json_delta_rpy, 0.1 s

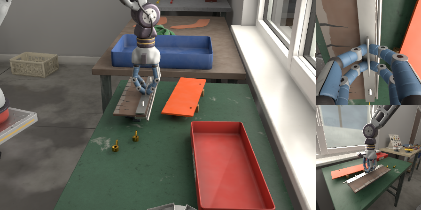R 667 -375 67, 0 0 -100, 28 -96 0, 0, tips 18 -7 146, 18 7 146, -18 7 146, -18 -7 146. Base. Camera -380 -846 532, 84 35 -42, 38 -92 0

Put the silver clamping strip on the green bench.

{"arm": {"position": {"x": -0.1, "y": 0.1, "z": 7.5}}}
